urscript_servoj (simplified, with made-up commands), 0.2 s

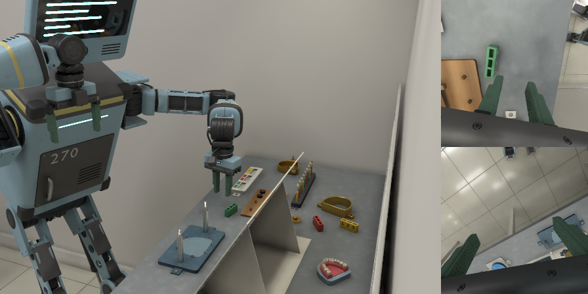R joints 152 37 -85 116 -51 100 -96, 339 -135 334, 0 0 -100, 0 100 0, 110. L joints 107 54 -84 109 -95 91 -31, 478 275 65, 0 0 -100, -100 -9 0, 34. Torso joints 424. Base. Camera 1318 -703 693, -61 71 -35, 75 66 0
right: servoj([2.6533, 0.6520, -1.4905, 2.0251, -0.8893, 1.7443, -1.6832])
right: rq_move(0)
left: servoj([1.8624, 0.9506, -1.4624, 1.8997, -1.6518, 1.5956, -0.5331])
left: rq_move(175)
set_torso([0.424])
set_base([0.000, 0.000, 0.0000])

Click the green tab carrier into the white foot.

right: servoj([2.6543, 0.6516, -1.4899, 2.0260, -0.8883, 1.7439, -1.6816])
left: servoj([1.8613, 0.8635, -1.4588, 1.7559, -1.6636, 1.5951, -0.5725])
